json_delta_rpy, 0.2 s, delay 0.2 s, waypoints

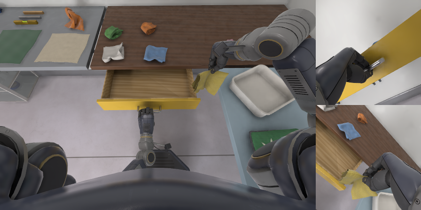R 439 -207 971, 0 0 -100, 98 20 0, 0, tips 17 37 124, 21 50 125, 5 46 125, -12 47 122, -28 49 109. L 382 39 705, 84 0 -54, -54 0 -84, 0, tips 14 -44 123, 19 -52 124, 4 -48 123, -12 -49 122, -28 -59 109. Base. Head 0 63. Camera 98 -2 1343, 45 0 -89, 0 -100 0

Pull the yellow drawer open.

{"right": {"position": {"x": -1.1, "y": 0.3, "z": 0.7}, "rotation": {"roll": -0.1, "pitch": 0.7, "yaw": -0.4}, "grip": 0.01, "thumb": {"thumb_x": 4.0, "thumb_y": 36.7, "thumb_z": -20.0}, "index": {"index_x": -2.9, "index_y": -22.6, "index_z": -11.6}, "middle": {"middle_x": -0.6, "middle_y": -9.8, "middle_z": -5.9}, "ring": {"ring_x": 0.0, "ring_y": 0.2, "ring_z": 0.0}, "little": {"little_x": 0.1, "little_y": 0.8, "little_z": 0.0}}, "left": {"position": {"x": -5.3, "y": 1.6, "z": 3.5}, "rotation": {"roll": 0.0, "pitch": -0.1, "yaw": 0.5}, "thumb": {"thumb_x": 6.3, "thumb_y": -35.6, "thumb_z": -21.5}, "index": {"index_x": 1.1, "index_y": 17.4, "index_z": -8.6}, "middle": {"middle_x": 0.7, "middle_y": 5.8, "middle_z": -3.0}, "ring": {"ring_x": 0.8, "ring_y": 5.4, "ring_z": -2.9}, "little": {"little_x": 0.5, "little_y": 3.4, "little_z": -0.7}}, "base": {"forward": -14.5, "left": 0.0, "turn_left": 0.0}, "head": {"pan": -0.1, "tilt": 0.0}}
